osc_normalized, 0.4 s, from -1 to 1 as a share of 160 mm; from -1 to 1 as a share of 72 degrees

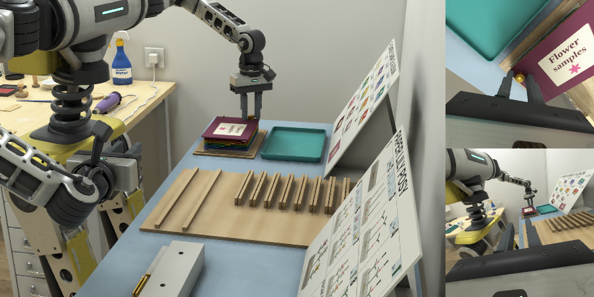R 283 -228 204, -20 98 0, 98 20 0, 24. L 234 458 54, 0 0 -100, -70 -72 0, 28. Base. Camera 853 -1041 585, -40 84 -36, 91 42 -1

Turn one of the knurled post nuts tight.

[0.000, 0.000, 0.000, 0.000, 0.000, 0.000, 0.56, -0.001, 0.000, -0.006, 0.000, 0.000, -0.010, 1.00, 0.000, 0.000, 0.000]
